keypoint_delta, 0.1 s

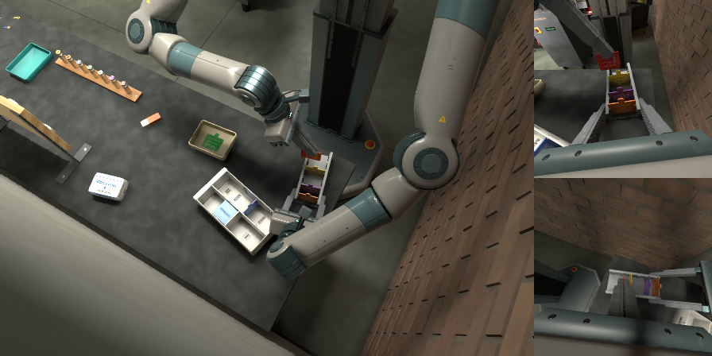R 58 875 439, 49 85 -18, -30 -3 -95, 1. L 46 953 334, 22 63 75, 96 0 -29, 69. Camera 1824, -6 92 38, 100 7 0

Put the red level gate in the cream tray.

R450485525492500476494498485 L500500500490500503509500498
